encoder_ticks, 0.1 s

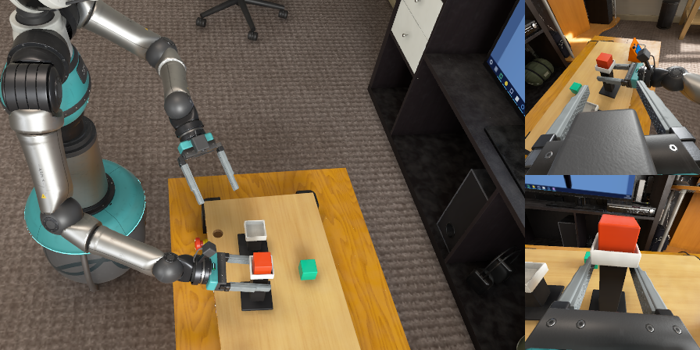R joints -2 22 23 78 93 -24 104, 492 -433 192, 98 -4 -21, -4 -100 0, 58. L joints 55 3 -78 96 31 -44 28, 388 -282 327, 36 -81 -47, -92 -40 -1, 80. Torso joints 14. Camera 315 -992 1227, 16 64 -76, 99 -13 9
2020,2296,2312,2935,3108,1774,3235,58,2677,2082,1162,3141,2397,1548,2363,80,14

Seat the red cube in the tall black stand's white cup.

1956,2296,2327,3005,3098,1779,3273,78,2677,2082,1162,3142,2397,1548,2363,80,14
